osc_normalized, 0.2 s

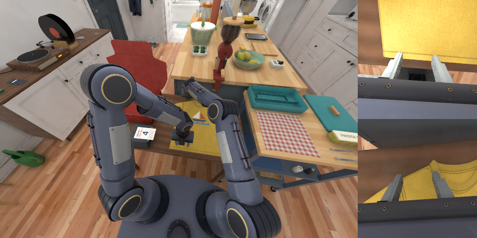R 736 34 54, 47 0 -88, -1 -100 0, 55. L 351 36 50, 0 0 -100, -1 -100 0, 54. Base. Camera 47 11 688, 60 9 -80, 15 -99 0

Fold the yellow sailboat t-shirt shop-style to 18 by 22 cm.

[0.002, -0.003, -0.066, 0.000, 0.000, 0.000, 0.00, -0.008, -0.001, -0.066, 0.000, 0.000, 0.000, 0.02, 0.000, 0.000, 0.000]
